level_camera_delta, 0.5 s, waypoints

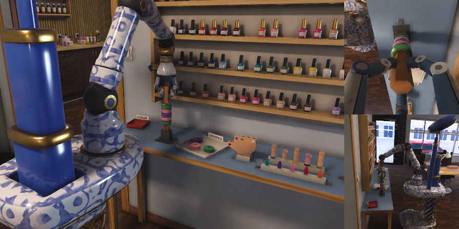R -25 333 1339, 0 100 -1, 90 1 44, 21, tips 0 -18 145, 15 9 145, -17 10 146. Base. Camera 563, 0 31 95, 100 0 0

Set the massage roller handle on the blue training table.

R500500499500373501496t500527483i467481473m535481472 B500500500
